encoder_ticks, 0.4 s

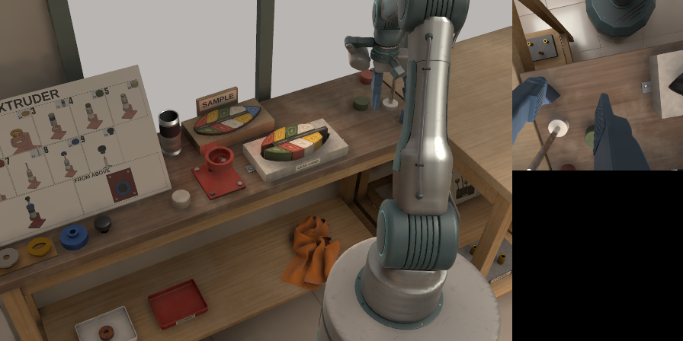R joints 53 31 97 -2 56 -1, 356 -441 93, -7 4 -100, 77 63 -3, 66. Torso joints 87. Base. Camera -193 740 1049, 45 -56 -69, -77 -64 2
2648,2401,3149,2023,2689,2039,66,87,0,0,2048

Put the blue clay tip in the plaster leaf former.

2713,2460,3067,1994,2727,1649,66,87,0,0,2048
